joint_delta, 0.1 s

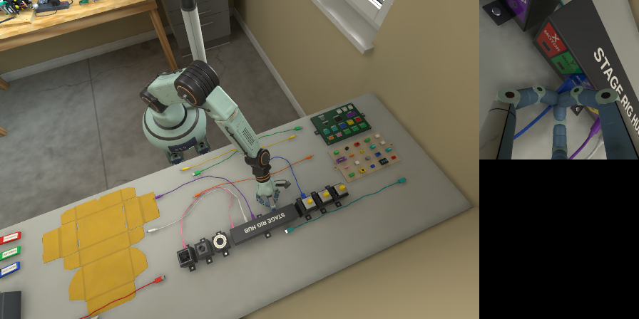R joints -32 39 105 82 -20 9, 539 275 33, 58 3 -81, 34 -92 21, 0, tips 0 -9 133, 5 3 129, -8 6 133. Torso joints 282. Base. Camera 742 89 1019, -42 13 -90, 38 92 -4

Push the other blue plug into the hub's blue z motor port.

R507509481518505475510t500517486i484490483m523486477 B500500500
